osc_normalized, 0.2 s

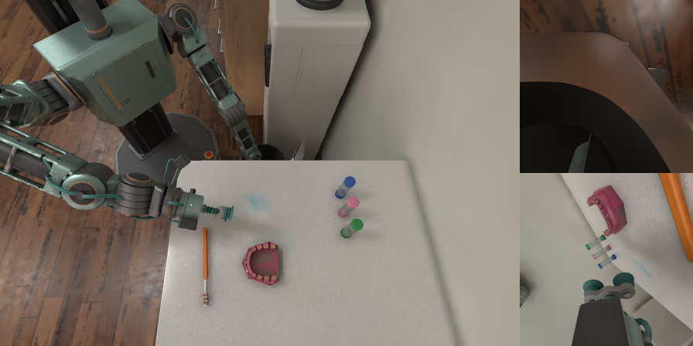R 711 -106 999, 75 58 -32, -37 -3 -93, 40. L 425 260 157, 5 1 -100, -99 -9 -5, 40. Camera 869 -188 1559, -29 32 -90, 71 70 2

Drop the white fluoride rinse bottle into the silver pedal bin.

[0.000, 0.000, 0.000, 0.000, 0.000, 0.000, -1.00, -0.002, -0.001, -0.002, 0.000, 0.000, 0.000, -1.00]
